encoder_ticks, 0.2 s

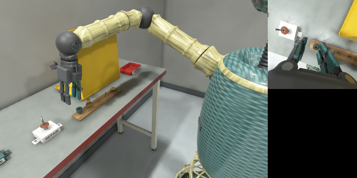R joints 119 27 76 100 107 78 -90, 740 23 114, 17 6 -98, -34 -93 -12, 42. Torso joints 444. Base. Camera 334 537 502, 21 -83 -52, -98 -22 -4
3400,2354,2907,3183,3266,2940,1023,42,444,0,0,2048

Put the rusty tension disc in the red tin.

3392,2299,2912,3127,3252,2923,1027,42,444,0,0,2048
